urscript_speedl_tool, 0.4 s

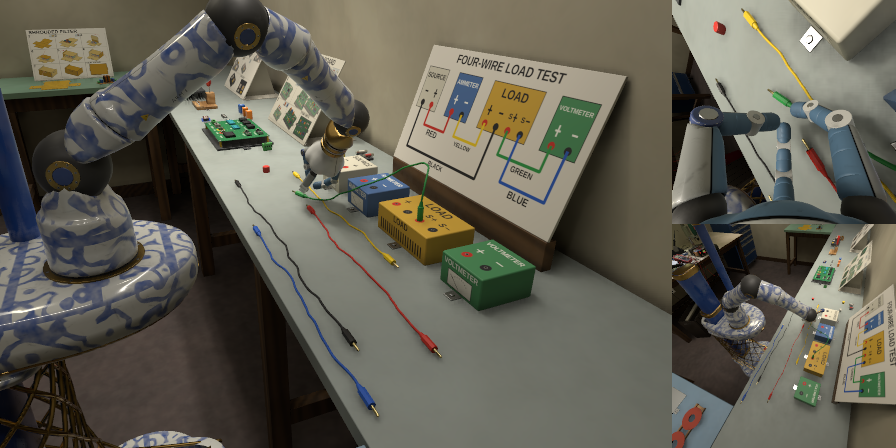R -64 426 1142, -38 76 54, 43 66 -62, 16, tips 0 -13 128, 15 8 146, -15 9 146. Base. Camera 474, 0 43 91, 100 0 0

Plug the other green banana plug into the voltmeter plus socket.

speedl(in_tool([0.000, 0.013, 0.084, 0.00, 0.04, 0.05]), a=5)
rq_move(226)
set_thumb([0.000, 0.000, 0.000])
set_index([0.000, 0.000, 0.000])
set_middle([0.000, 0.000, 0.000])
set_base([0.000, 0.000, 0.000])
